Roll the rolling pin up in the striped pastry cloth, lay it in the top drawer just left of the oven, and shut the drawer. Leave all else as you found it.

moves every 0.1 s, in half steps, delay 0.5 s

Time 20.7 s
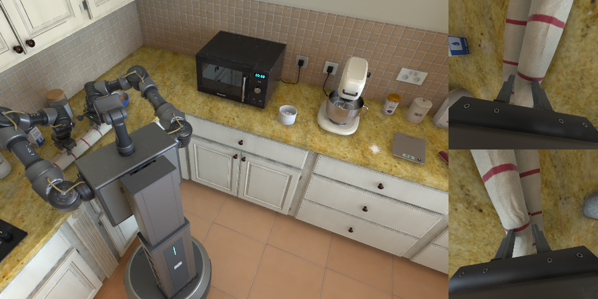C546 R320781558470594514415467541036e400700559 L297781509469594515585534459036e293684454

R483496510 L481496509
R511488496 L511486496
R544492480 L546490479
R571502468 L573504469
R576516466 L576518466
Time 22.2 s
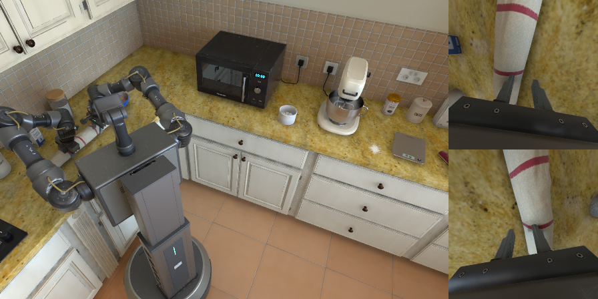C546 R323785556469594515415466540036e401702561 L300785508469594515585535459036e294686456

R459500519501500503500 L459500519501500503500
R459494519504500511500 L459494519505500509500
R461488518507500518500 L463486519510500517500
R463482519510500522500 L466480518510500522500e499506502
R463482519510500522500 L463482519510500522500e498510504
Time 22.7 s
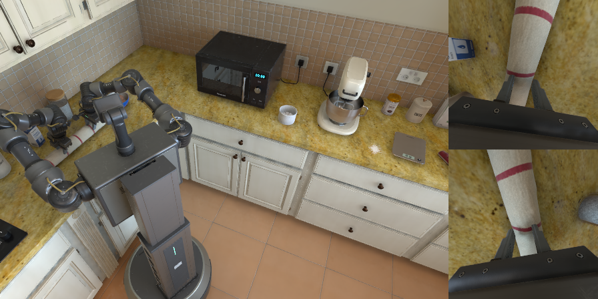C546 R312783562470594515415466541036e394703555 L289783513469594515585534459036e292687454

R459484519510500522500 L459486519510500522500e500506504
R457486518511500520500 L457488518510500522500
R460490517509500519500 L460490517509500519500
R461494518506500516500 L459496519507500514500
R459498519505500509500 L459500519505500509500e490522502
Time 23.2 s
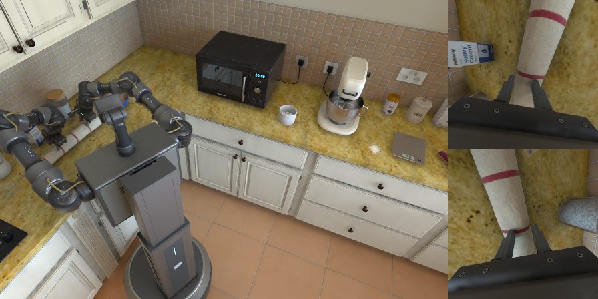C546 R302781567458589520420454538036e390705553 L279781518458589520580546462036e291689454

R460500517503500503500 L460502517e486528498
R471492511 L471494511500500500500e489516495
R490478507 L490482507
R515460500 L515468515498500495500
R538452497501498503500 L534466528494500489500
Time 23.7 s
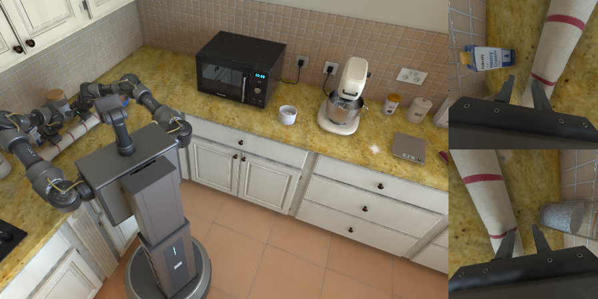C546 R292778572445579526428439534036e390708553 L268777523445579526571561466036e291690455

R564452493500494504500 L555478544491500481500
R585458491500494504500 L572492556488500473500e552498556
R594462491501494503500 L579498563485500469500e565504566
R592464490501494503500 L578496561486500472500
R572472490501494503500 L561498544490500478500
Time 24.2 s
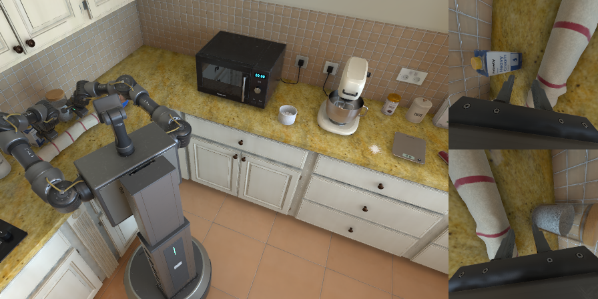C546 R289773573444579527429438534036e387707550 L265774527447581526573559465036e290692455

R550482491 L542500529494500484500
R522492494 L516500514497500492500
hold
R498500499 L498502499
hold
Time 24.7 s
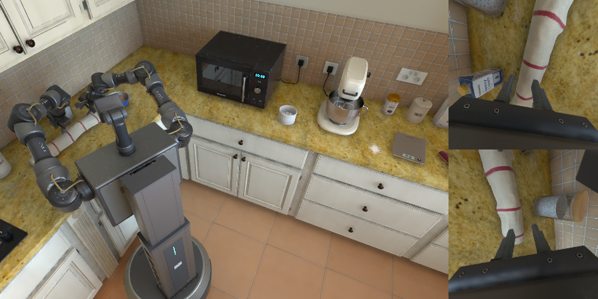C546 R310762571440576525430435529036e408696564 L284771541467593515584536460036e304692469

hold
hold
R512498497499498502519 L498504499500500500540
R528494495 L496510500500500500540
R557490494501496503500 L497518501501500498540
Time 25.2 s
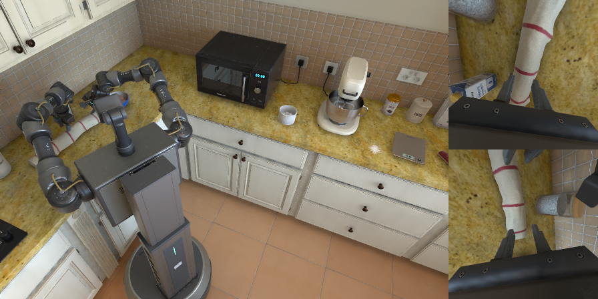C546 R314760570440576524429435528036e415694567 L287772544472595513586531459036e310694474

R582486492501496503500 L499524502501502498540
R599484489500494504500e595482527 L497526501498502499538
R606482488500494504500 L497526503
R607482486501494503500 L495534502
R609482487503494503500 L490544502
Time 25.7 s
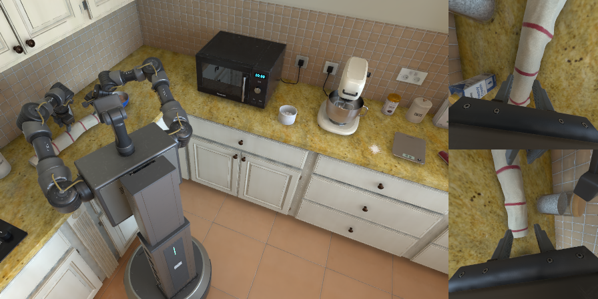C546 R318760570439575524430434527051e418693568 L287773544472595513586531459047e310695475

R600484487501492503500 L486552507501500498500
R592486490501494503500 L483556508
R569490493501496503500 L487544505
R542494494 L494524504
R519496497500498500500 L497510501
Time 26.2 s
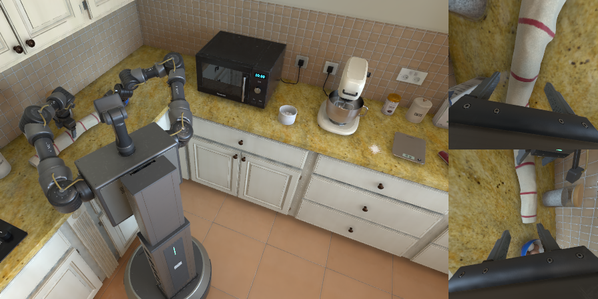C546 R345755566435573522431431523055e442690574 L286781544473595513586530458093e309700476

hold
hold
hold
hold
L500498500500500500460
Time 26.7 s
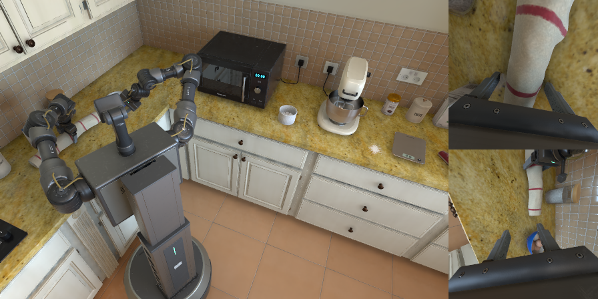C546 R363752564432570520432429519055e464692576 L283792546474596513586529458093e308708478

L501498498500500500460
L501500498500500500460
L500500500500500500460
L500500500500500500460
L500500500500500500490
L500500500500500500490
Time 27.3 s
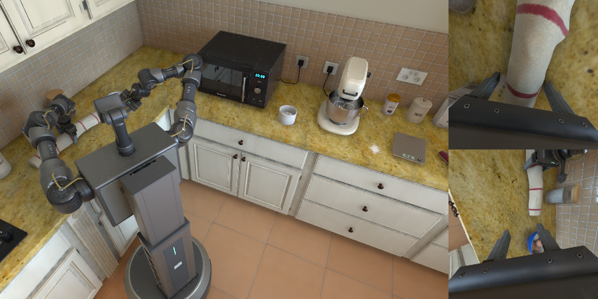C546 R363752564432571519432429519055e466692576 L283792546474596513586529458093e308709478

L500500500500500500490
L500498500500500500490
L500492500
L501480498
L502462496
L501442492
L503422488
L502416481501502503500
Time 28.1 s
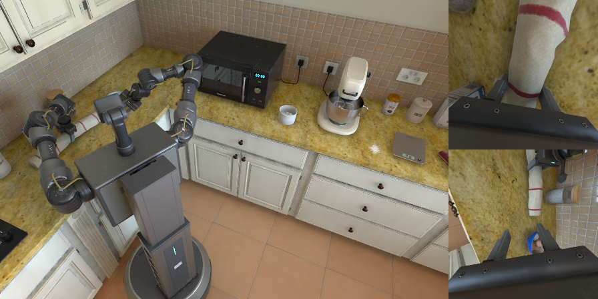C546 R363752564432571519432429519055e465692576 L283792546474596513586529458058e309709478

R503500499 L504424471503504503500
R503500497 L504434460506510507500
R503498497 L504446451507514510500
R505496498 L505456443508518512500
R507498499 L506462441510520513500
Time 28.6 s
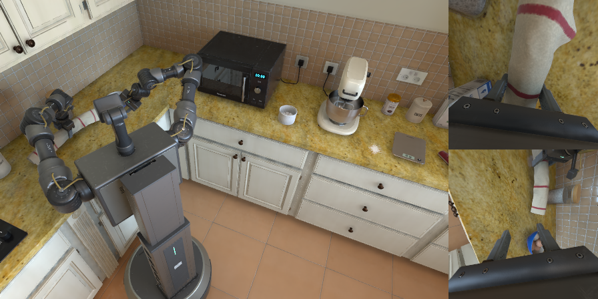C546 R363752564432571519432429519055e465692576 L283781545474596513586529458058e308701476

R508500497 L507462440510520513500
R507500499 L507464440510520513500
R507498499 L506466441510518513500
R505498498 L506468446508518512500
R505498498 L507472455506514511500
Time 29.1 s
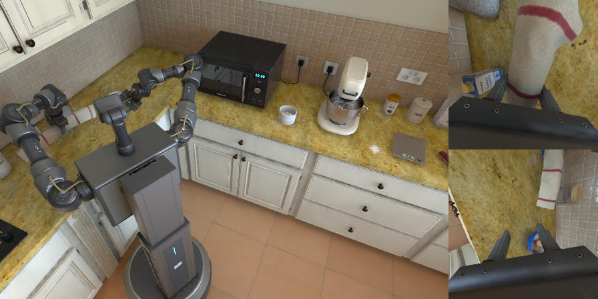C546 R364752564432571519432429519055e467692575 L284765533468592522577539450058e296684457

L505480469505510509500e494482464
L503486484e499486478
Le500494491
L501496498500500500500
hold
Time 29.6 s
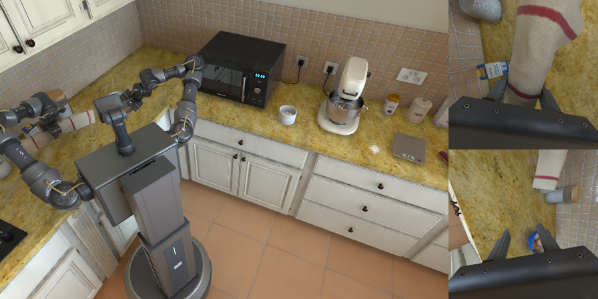C546 R365752564432571519432429519055e468692575 L285758519463586535564551443058e289678442

hold
hold
hold
R503498499
R503498497 L503494499
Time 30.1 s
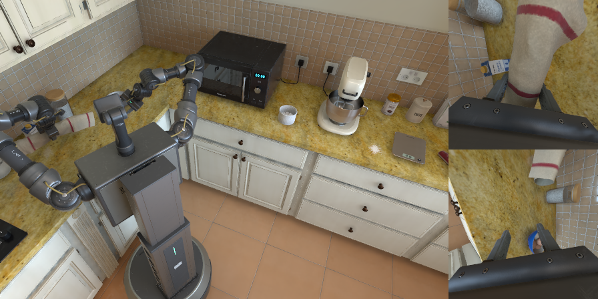C546 R366752564432571519432429519055e468692575 L285755515461584538560555441058e288676437

hold
hold
hold
hold
hold
hold
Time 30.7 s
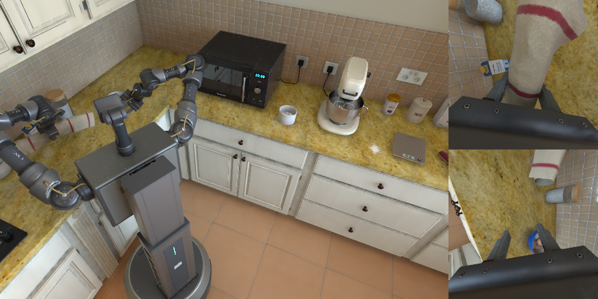C546 R366752564432571519432429519055e468692575 L285755515461584538560554441058e288676437

hold
B499500496
B499500491
B498500486
B498500481
B497500477
L504496500 B496500472
R503500499 B495500467
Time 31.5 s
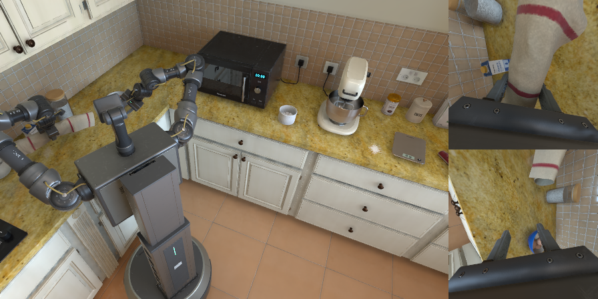C546 R366752564432571520432429519055e469692575 L286755515461584538559554441058e288676437

L503496499 B495500463
R504498500 B495500458
L502496501 B494500454
B493500450
B493500445
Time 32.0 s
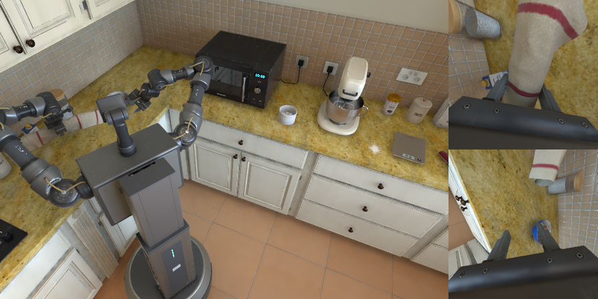C546 R378752567434571525434429525055e481692569 L294755525465584541555554436058e290676447

L503494497502502501500 B493500441
B492501438
B491501435
B491501432
R503498497 B491501430
